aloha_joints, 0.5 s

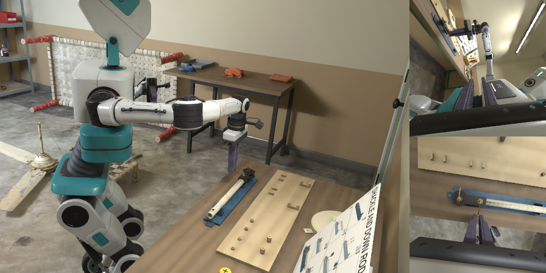R joints 101 37 -105 88 -80 83 87, 516 -201 75, 0 0 -100, -61 -79 0, 7. L joints -24 33 36 139 -45 82 -146, 232 149 239, 5 -100 0, -1 0 100, 24. Torso joints 296. Base. Camera 168 -1369 701, 18 91 -38, 98 -17 6
[-0.411, 0.576, 0.629, 2.434, -0.783, 1.435, -2.542, 0.18, 1.771, 0.649, -1.826, 1.532, -1.403, 1.445, 1.512, 0.06, 0.296, 0.000, 0.000, 0.000]

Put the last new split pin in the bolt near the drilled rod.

[-0.412, 0.575, 0.629, 2.434, -0.783, 1.435, -2.542, 0.18, 1.769, 0.647, -1.825, 1.516, -1.403, 1.447, 1.498, 0.00, 0.296, 0.000, 0.000, 0.000]
